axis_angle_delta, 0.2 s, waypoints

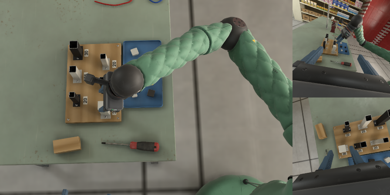R 733 38 968, 33 31 -89, 67 -74 0, 52. L 552 274 1086, 54 -81 -23, -82 -57 8, 110. Camera 406 154 2086, 20 -18 -96, -76 -65 -3

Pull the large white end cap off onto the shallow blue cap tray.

right position: 0.5 0.4 -2.2
left position: 0.1 0.0 0.0; rotation: 0.70 -0.71 0.10 0.1
